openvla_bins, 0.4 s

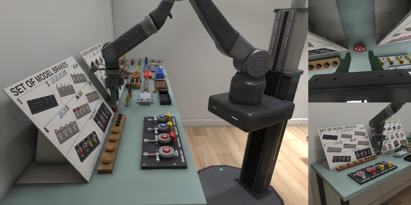R -179 -10 938, 0 92 38, 6 -38 92, 45. Base. Camera 405, 0 -92 -38

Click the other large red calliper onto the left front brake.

128 151 138 128 128 128 103 128 128 128
